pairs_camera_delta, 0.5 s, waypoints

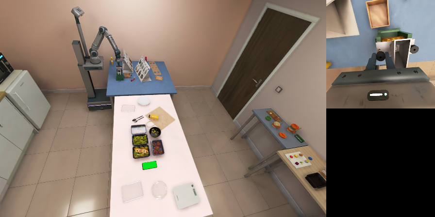R -726 -708 2234, -14 68 72, 20 73 -66, 25. Base. Camera 1430, 13 -68 -72

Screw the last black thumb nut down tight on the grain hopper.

position x=-1 y=+2 z=+5 rotation rx=+0.0 ry=-0.1 rz=-0.2 grip=-10
